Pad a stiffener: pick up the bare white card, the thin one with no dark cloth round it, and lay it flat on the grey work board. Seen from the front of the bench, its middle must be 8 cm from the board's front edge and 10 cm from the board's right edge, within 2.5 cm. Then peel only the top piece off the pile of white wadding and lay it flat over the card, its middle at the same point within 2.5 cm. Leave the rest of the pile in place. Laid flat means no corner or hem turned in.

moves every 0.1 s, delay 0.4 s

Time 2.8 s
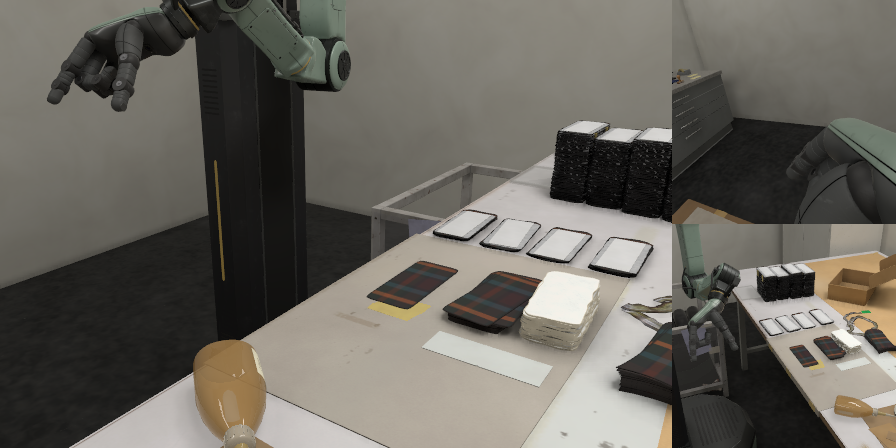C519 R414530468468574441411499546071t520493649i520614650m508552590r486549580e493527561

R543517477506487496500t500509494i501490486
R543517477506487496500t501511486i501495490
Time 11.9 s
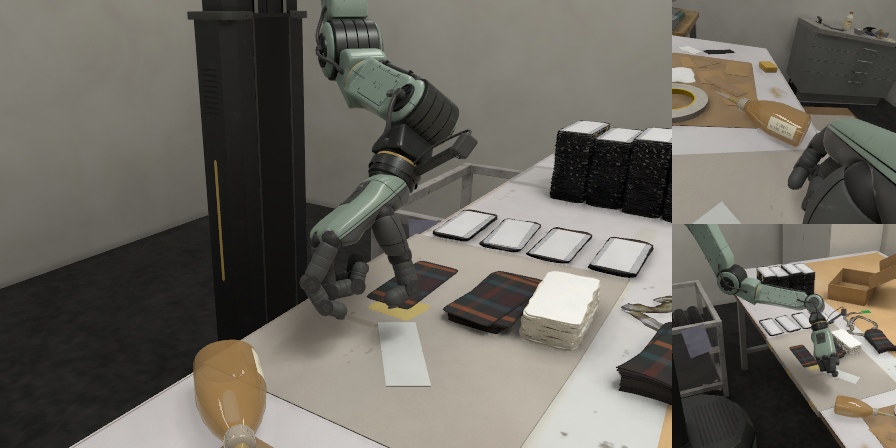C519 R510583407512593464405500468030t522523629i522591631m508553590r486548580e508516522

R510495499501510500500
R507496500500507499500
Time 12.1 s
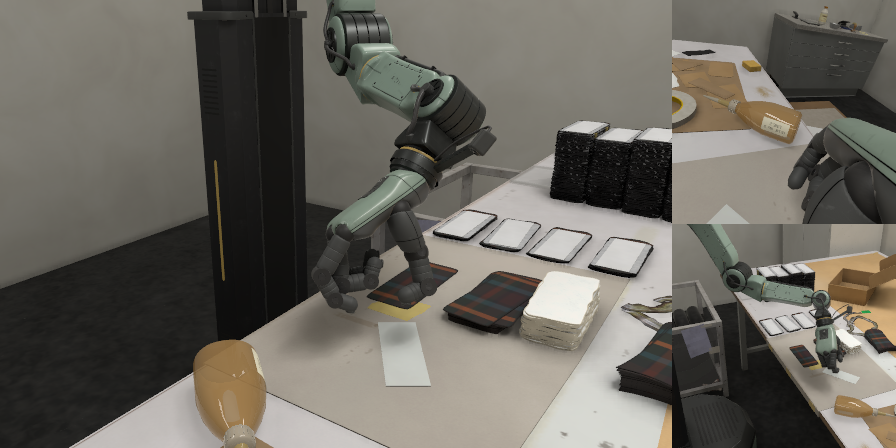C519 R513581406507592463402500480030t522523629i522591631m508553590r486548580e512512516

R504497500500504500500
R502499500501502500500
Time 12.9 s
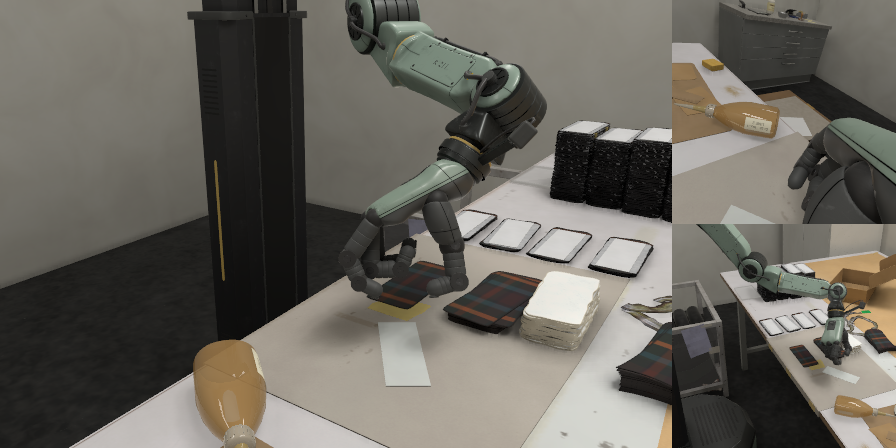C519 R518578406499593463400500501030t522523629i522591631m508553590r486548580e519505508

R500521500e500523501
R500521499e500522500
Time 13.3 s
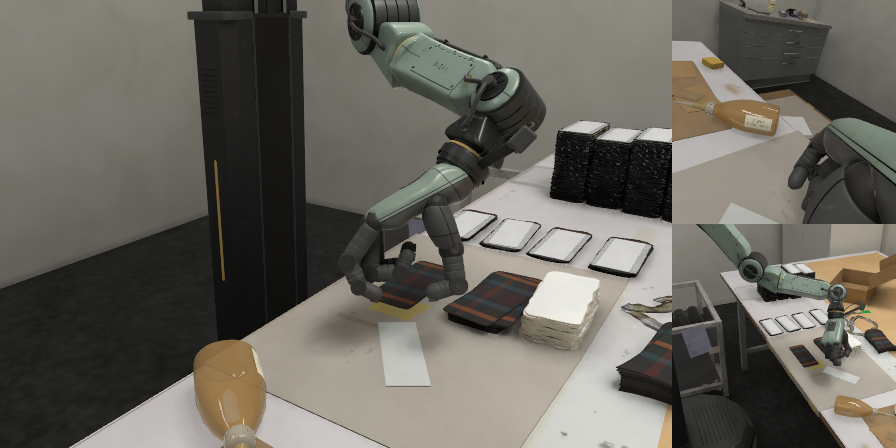C519 R518581406499593463400500501030t522523629i522591631m508553590r486548580e519509508

hold
hold
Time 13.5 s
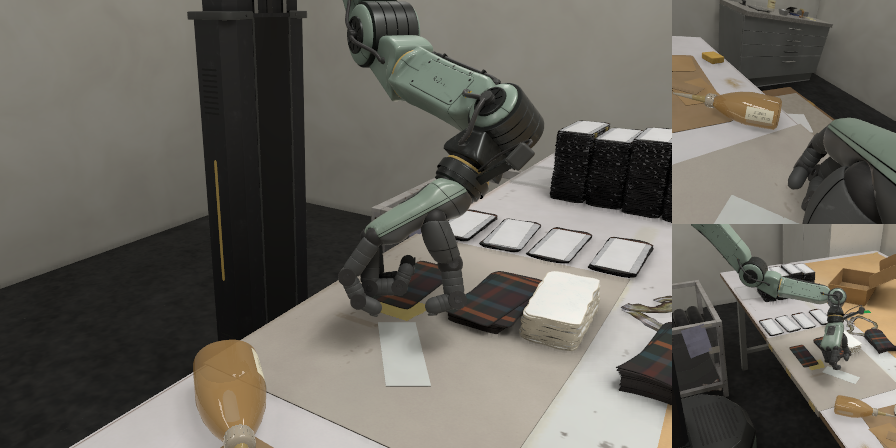C519 R518586406499593463400500501030t522523629i522591631m508553590r486548580e519514508

hold
hold
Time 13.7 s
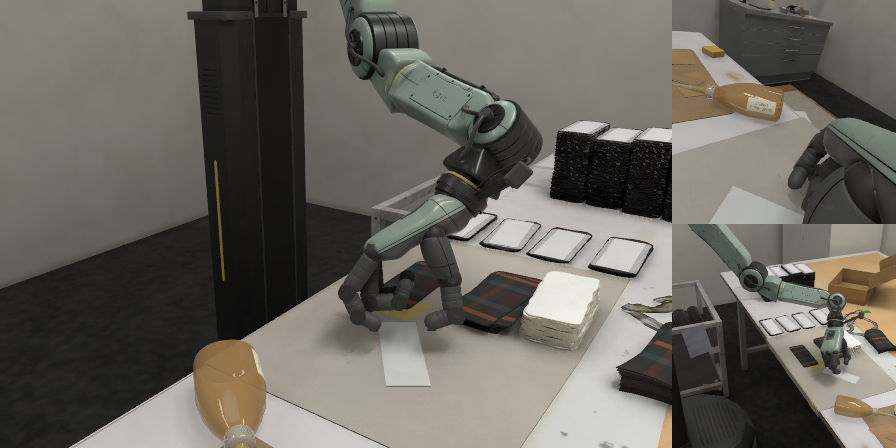C519 R518589406499593463400500501030t522523629i522591631m508553590r486548580e519517508

R500506500
R501512501
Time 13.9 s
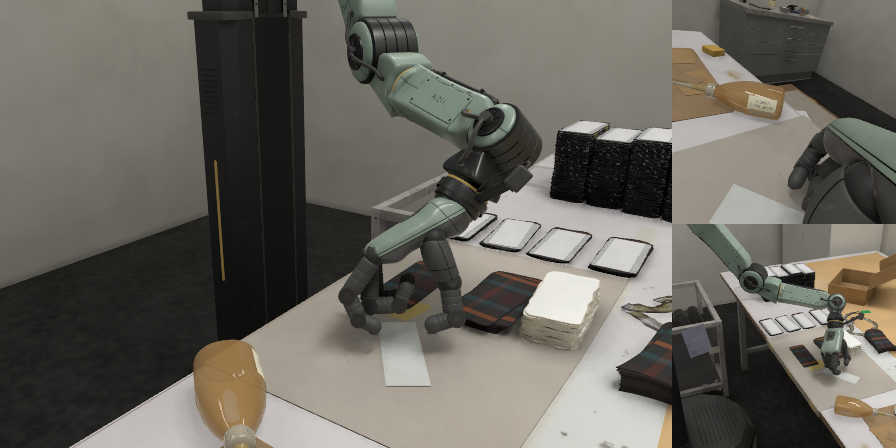C519 R518589405499593463400500501030t522523629i522591631m508553590r486548580e519517508

R501513501
R501511500
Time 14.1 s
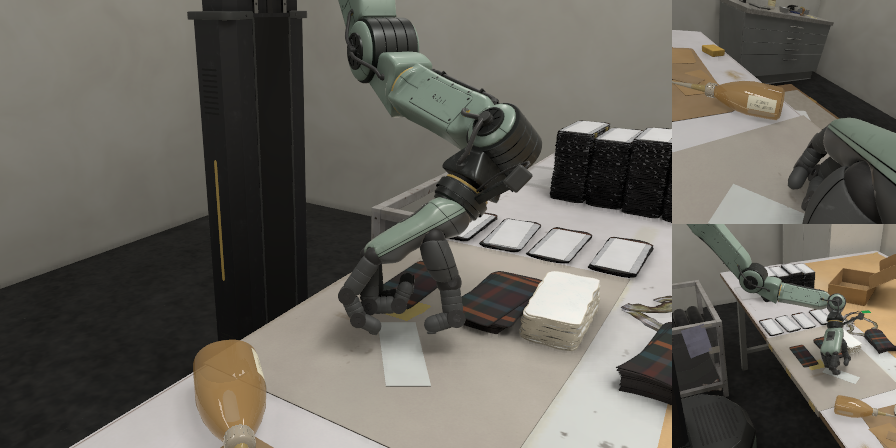C519 R518589406499593463400500501030t522523629i522591631m508553590r486548580e519517508

R500509500499500500500
R500506500
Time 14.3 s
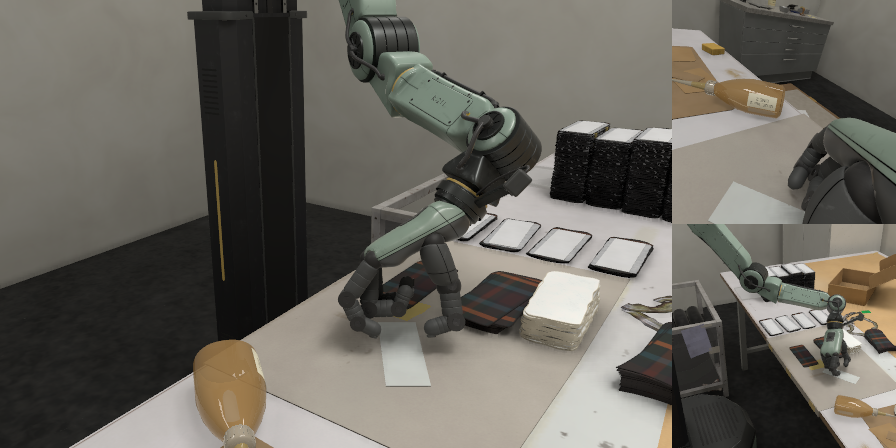C519 R518592406499593463400500501030t522523629i522591631m508553590r486548580e519516507

R500503500
Ri500500501
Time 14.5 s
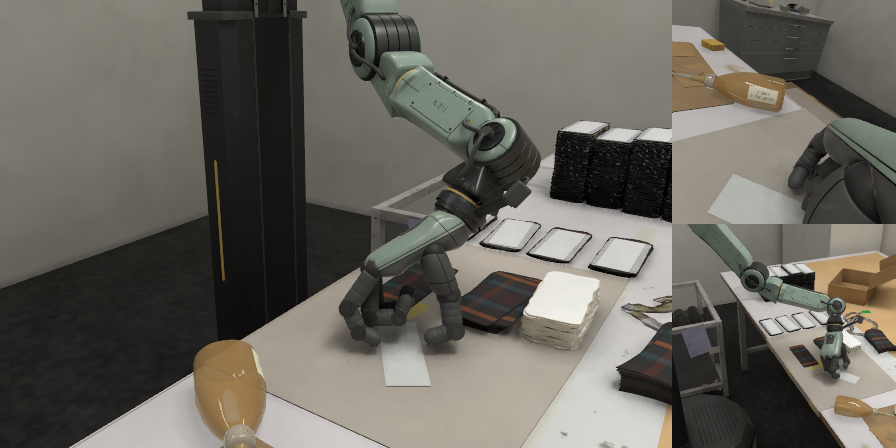C519 R519595406499593463400500501030t522523629i522591631m508553590r486548580e519515506

Rt499499501
hold
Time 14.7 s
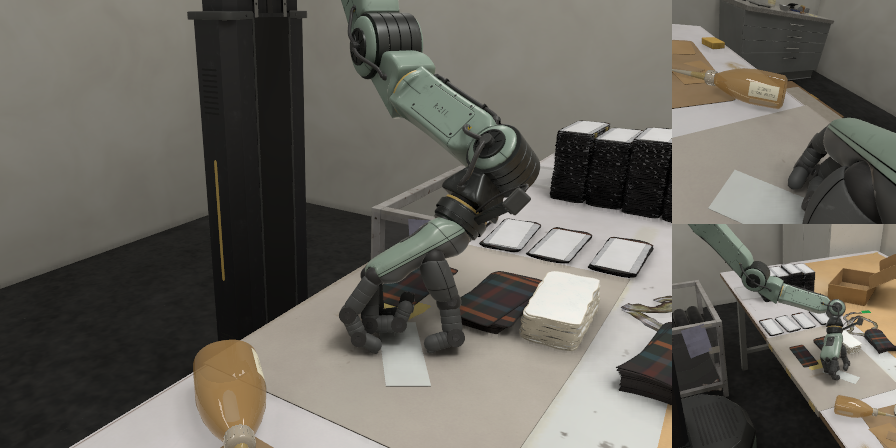C519 R519596406499593462400499501030t522523629i522591630m508553590r486548580e520515506

Rt500501500i500498500
Rt500504500i500495500
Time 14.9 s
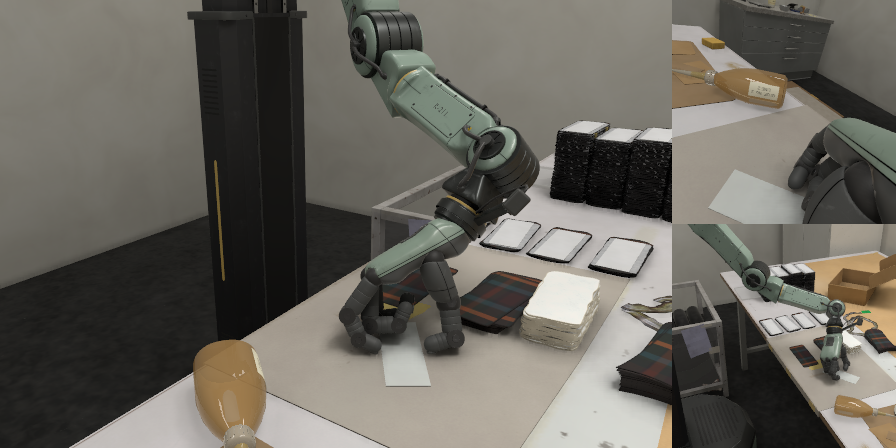C519 R519596406499592462400499501029t522523629i522590631m508553590r486548580e520514505

hold
Ri500495500
Rt500502500i500498500
Ri500498499m500500499r500500499
Rt500503499i500497499m500500496r500500496
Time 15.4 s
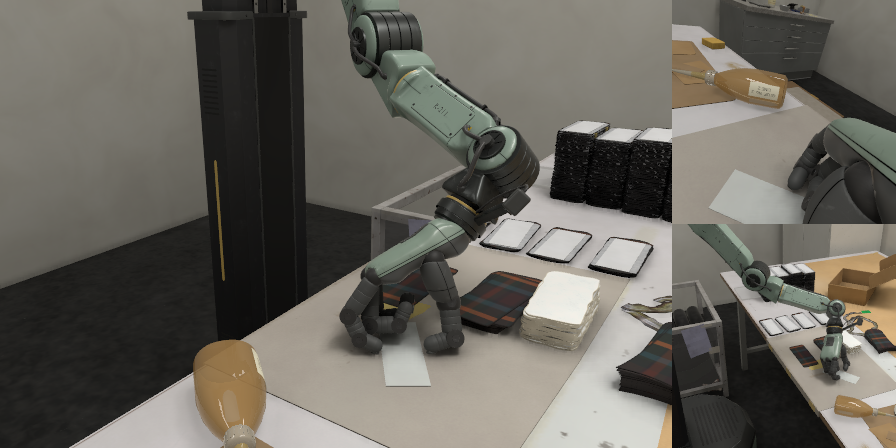C519 R519596406499592462400499501026t522525629i522587630m508553590r486548580e520515505

R500499501i501496499
R499495501m500500496r500500496
R497489500499499500500m500500496r500500497
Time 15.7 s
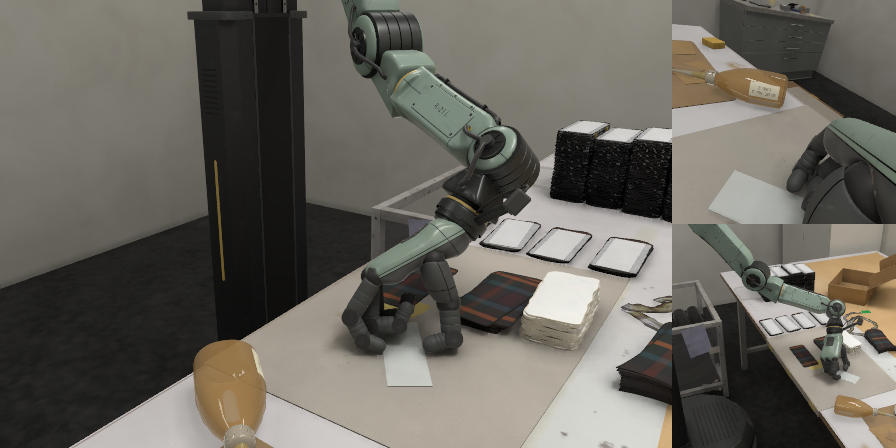C519 R519596406499592462400500501025t522525629i522586631m508553589r486548579e520515505

R495487501499498500500
R492486502500495500500m500500496r500501497
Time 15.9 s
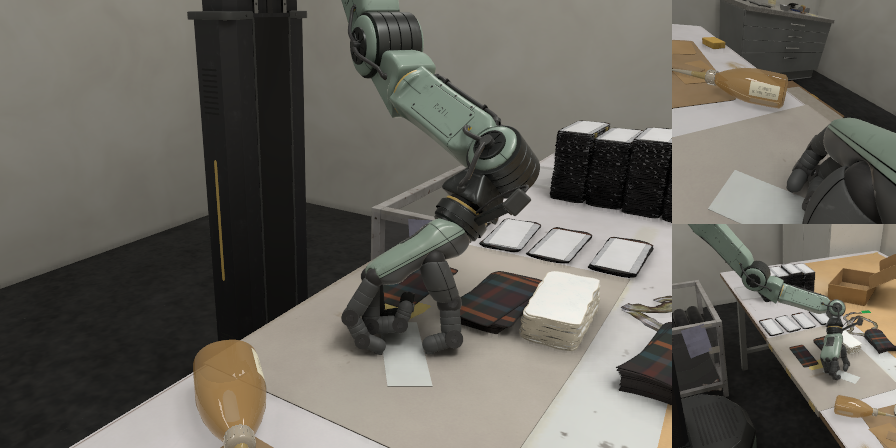C519 R519596406499593462400500501025t522526629i522586631m508553586r486549576e520515506

R488488501500491500500
R485491502500487500500
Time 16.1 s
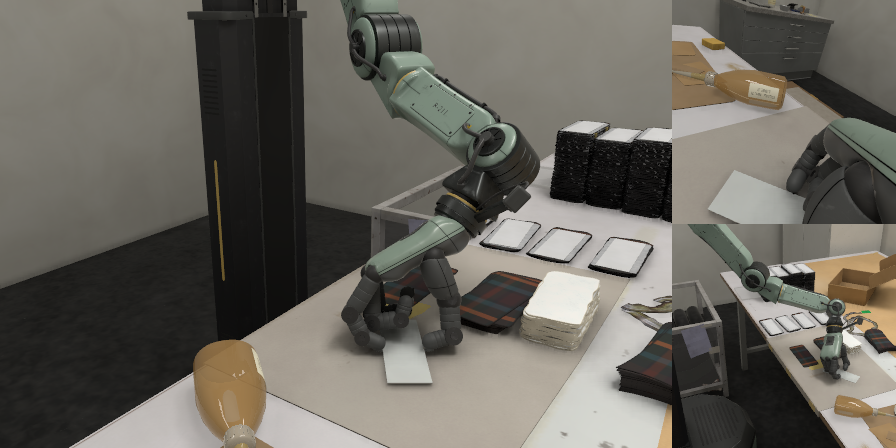C519 R518594406499592462400500500025t522525629i523586631m508553584r486549574e519516508

R484494502500484501500
R485497502500483501500
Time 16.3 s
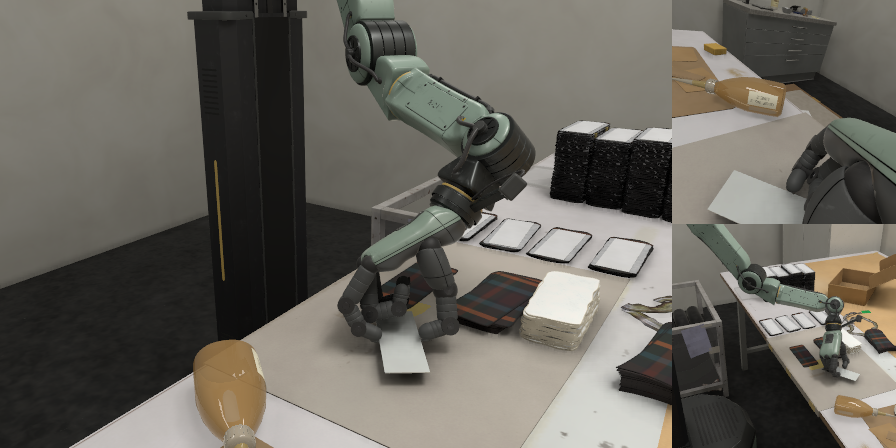C519 R517590406501592462400500497025t522525629i523586631m508553582r486549573e517519511

R486499502500483500500
R485500502499484500500
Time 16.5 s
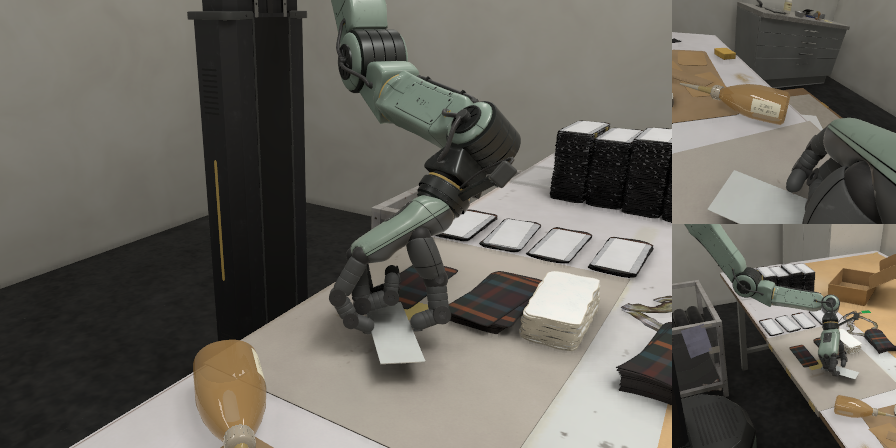C519 R514588406505593462401500487025t522525629i523586631m508553580r486550572e513523516

R485500502499484500500
R486500502500484500500
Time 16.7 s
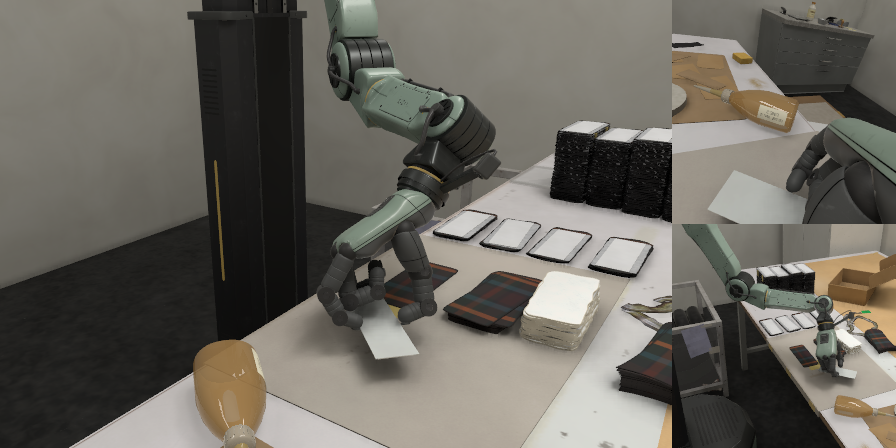C519 R510587407509593464403499474025t522525629i523586631m508553580r486550571e509527521

R486500502500483500500
R486500502500483500500
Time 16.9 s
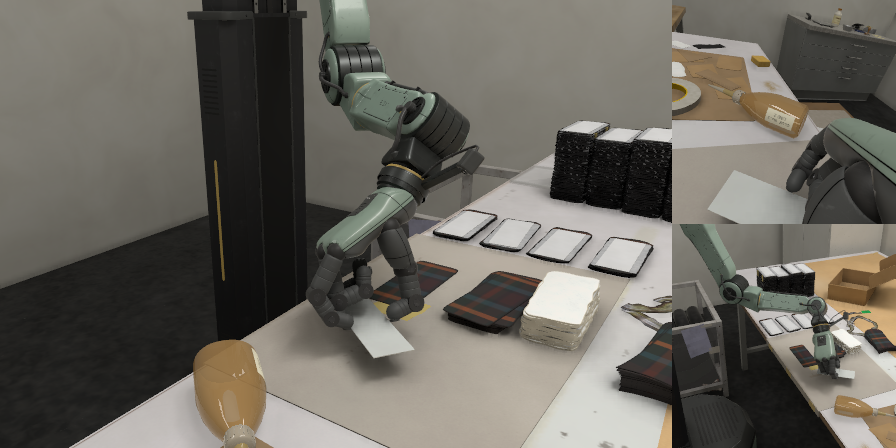C519 R507587407513593465408499462025t522525629i523586631m508553580r486550571e505529526

R485500501499484500500
R485502501499484499500
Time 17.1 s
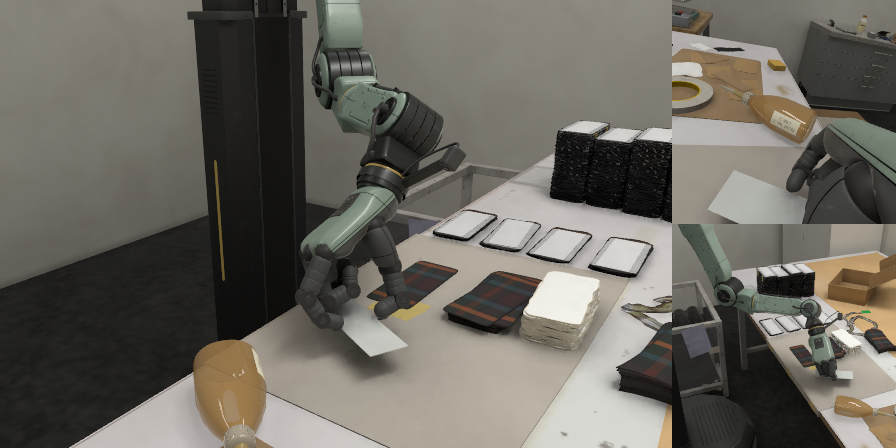C519 R504587408518593467413499451025t522525629i523586631m508553580r486550571e502531530

R485505502500484499500
R485509502500486500500
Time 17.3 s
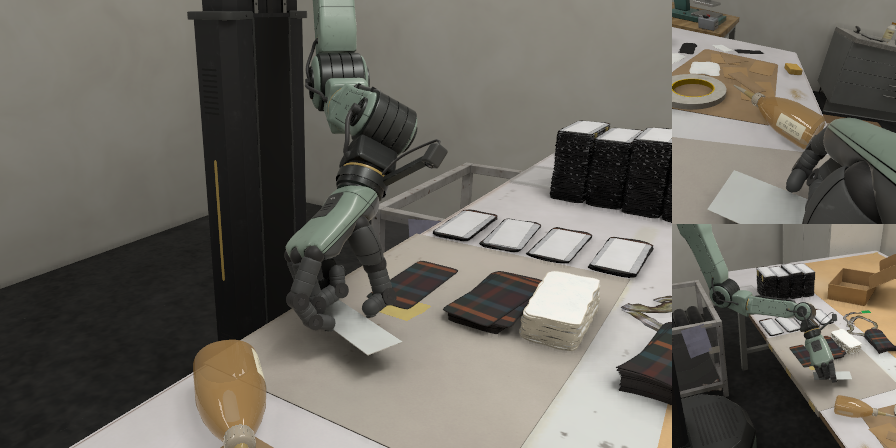C519 R502587408522593470421499439025t522525629i523586631m508553580r486550571e499532532

R487513502500489500500
R491514501500494500500
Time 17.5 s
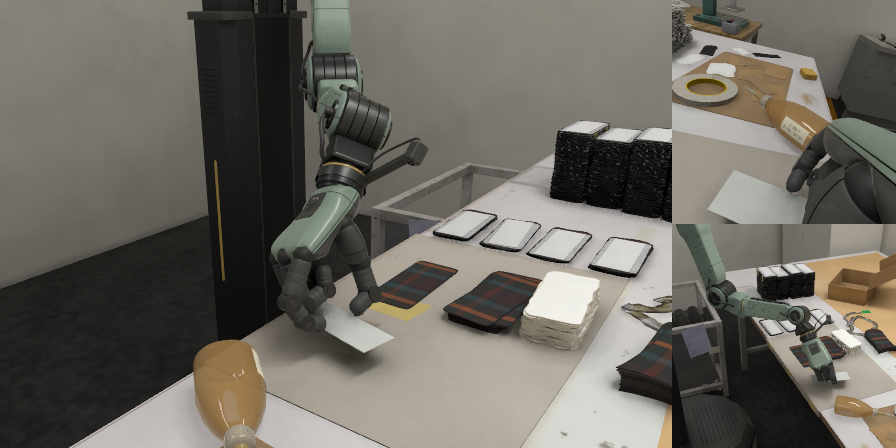C519 R498588409526593473429499430025t522525629i523586631m508553580r486550571e497533534

R495513501
R497509501499499500500
